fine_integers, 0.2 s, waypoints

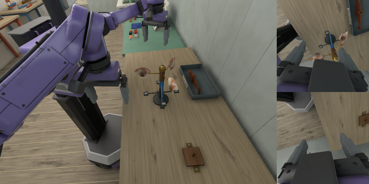R 344 -247 1091, 0 0 -100, 99 17 0, 94. L 419 130 1101, 1 0 -100, 96 -27 1, 94. Base. Camera 529 -489 1402, -24 65 -72, 96 26 -8
34359,-24749,109061,20275,23973,57,9385,41877,13012,110129,24980,18942,62,9400,0,0,0

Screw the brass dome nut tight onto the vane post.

34349,-24768,109061,20267,23963,45,9385,39316,18076,110117,25041,18996,36,9400,0,-1,1
